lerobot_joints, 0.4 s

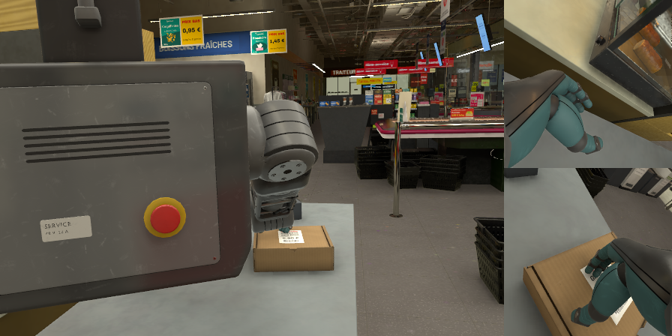R joints 50 12 1 49 -21 -89 69, 682 -444 915, -2 13 -99, 18 -97 -13, 64, tips 15 7 124, 21 85 126, 4 87 125, -12 87 122. L joints 30 13 -53 103 -17 -88 164, 598 24 988, 83 -42 -38, -22 -86 47, 52, tips 15 -13 125, 21 -80 126, 3 -81 125, -13 -81 121. Torso joints 400. Base. Camera -563 -34 1344, 95 -27 -17, -28 -96 -4
{"right_j1.pos": 50.1, "right_j2.pos": 11.7, "right_j3.pos": 1.1, "right_j4.pos": 48.9, "right_j5.pos": -20.7, "right_j6.pos": -89.0, "right_j7.pos": 69.0, "right_grip.pos": 67, "right_thumb_x.pos": 14.9, "right_thumb_y.pos": 7.1, "right_thumb_z.pos": 124.5, "right_index_x.pos": 21.1, "right_index_y.pos": 85.2, "right_index_z.pos": 125.7, "right_middle_x.pos": 4.4, "right_middle_y.pos": 86.8, "right_middle_z.pos": 124.9, "right_ring_x.pos": -12.5, "right_ring_y.pos": 86.8, "right_ring_z.pos": 122.0, "left_j1.pos": 30.2, "left_j2.pos": 12.6, "left_j3.pos": -53.0, "left_j4.pos": 103.0, "left_j5.pos": -17.5, "left_j6.pos": -88.0, "left_j7.pos": 164.1, "left_grip.pos": 54, "left_thumb_x.pos": 14.5, "left_thumb_y.pos": -13.4, "left_thumb_z.pos": 124.6, "left_index_x.pos": 21.4, "left_index_y.pos": -79.9, "left_index_z.pos": 125.6, "left_middle_x.pos": 3.5, "left_middle_y.pos": -80.5, "left_middle_z.pos": 125.5, "left_ring_x.pos": -12.8, "left_ring_y.pos": -81.2, "left_ring_z.pos": 121.2, "t1.pos": 399.9, "forward.pos": 0.0, "left.pos": 0.0, "turn_left.pos": 0.0}

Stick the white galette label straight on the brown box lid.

{"right_j1.pos": 40.7, "right_j2.pos": 13.1, "right_j3.pos": 3.4, "right_j4.pos": 65.2, "right_j5.pos": -19.2, "right_j6.pos": -95.4, "right_j7.pos": 65.4, "right_grip.pos": 68, "right_thumb_x.pos": 14.8, "right_thumb_y.pos": 6.6, "right_thumb_z.pos": 123.8, "right_index_x.pos": 21.1, "right_index_y.pos": 86.9, "right_index_z.pos": 125.0, "right_middle_x.pos": 4.4, "right_middle_y.pos": 87.0, "right_middle_z.pos": 124.9, "right_ring_x.pos": -12.5, "right_ring_y.pos": 87.0, "right_ring_z.pos": 122.0, "left_j1.pos": 30.3, "left_j2.pos": 12.6, "left_j3.pos": -52.9, "left_j4.pos": 102.8, "left_j5.pos": -17.4, "left_j6.pos": -87.9, "left_j7.pos": 164.0, "left_grip.pos": 54, "left_thumb_x.pos": 14.6, "left_thumb_y.pos": -12.6, "left_thumb_z.pos": 124.4, "left_index_x.pos": 21.4, "left_index_y.pos": -80.0, "left_index_z.pos": 125.6, "left_middle_x.pos": 3.5, "left_middle_y.pos": -80.6, "left_middle_z.pos": 125.4, "left_ring_x.pos": -12.7, "left_ring_y.pos": -80.8, "left_ring_z.pos": 121.2, "t1.pos": 399.7, "forward.pos": 0.1, "left.pos": -0.2, "turn_left.pos": 0.0}
